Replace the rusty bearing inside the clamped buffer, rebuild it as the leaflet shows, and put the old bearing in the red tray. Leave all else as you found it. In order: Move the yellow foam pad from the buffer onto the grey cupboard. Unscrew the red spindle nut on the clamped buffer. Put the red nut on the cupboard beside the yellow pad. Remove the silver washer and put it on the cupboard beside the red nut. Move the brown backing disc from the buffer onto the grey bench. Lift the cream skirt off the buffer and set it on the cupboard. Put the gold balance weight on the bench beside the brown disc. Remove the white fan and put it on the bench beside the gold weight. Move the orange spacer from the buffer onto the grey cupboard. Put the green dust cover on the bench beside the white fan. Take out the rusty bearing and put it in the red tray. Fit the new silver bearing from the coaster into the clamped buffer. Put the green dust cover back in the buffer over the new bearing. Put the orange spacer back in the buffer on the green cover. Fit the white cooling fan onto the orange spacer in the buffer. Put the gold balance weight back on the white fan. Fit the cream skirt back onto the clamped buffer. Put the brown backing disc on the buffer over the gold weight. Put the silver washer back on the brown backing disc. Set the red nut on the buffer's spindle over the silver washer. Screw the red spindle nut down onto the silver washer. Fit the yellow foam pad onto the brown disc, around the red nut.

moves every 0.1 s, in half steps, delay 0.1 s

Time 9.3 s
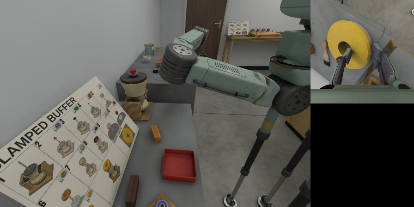C532 R544584463488593535530537412054e515535359

R499512498
R500500500500500500500
R500496500497500499500
hold
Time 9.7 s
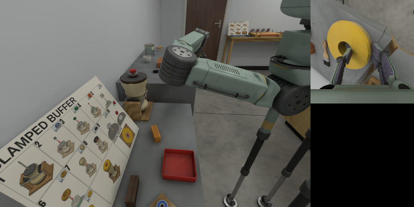C532 R544585463488592537529539413054e515536358

hold
hold
hold
R500500500500500500512
hold
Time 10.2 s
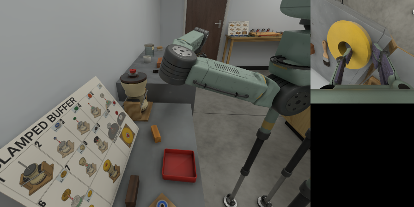C532 R544585463488593536530538412054e515536359

hold
hold
hold
hold
